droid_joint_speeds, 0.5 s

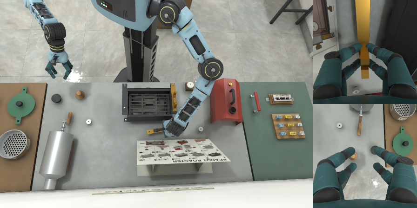R joints 28 56 -55 134 29 -78 127, 421 -157 1079, 49 11 -87, 46 -87 15, 35, tips 19 -26 131, 19 25 131, -19 26 131, -19 -26 131. L joints 25 64 -59 75 82 -65 42, 353 432 884, -18 -13 -97, -77 -60 22, 5, tips 19 9 129, 19 -13 131, -19 -12 131, -19 10 130. Torso joints 912. Base. Camera 670 431 2026, -34 -10 -93, -47 88 8

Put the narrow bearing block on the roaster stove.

[0.00, 0.00, 0.00, 0.00, 0.00, 0.01, 0.00, 0.69, 0.000, 0.000, 0.000, 0.000, 0.000, 0.000, 0.000, 0.000, 0.000, 0.000, 0.000, 0.000, 0.20, 0.07, -0.07, 0.20, -0.07, -0.18, -0.16, 1.00, 0.000, 0.000, 0.000, 0.000, 0.000, 0.000, 0.000, 0.000, 0.000, 0.000, 0.000, 0.000, 0.001, 0.000, 0.000, 0.000]
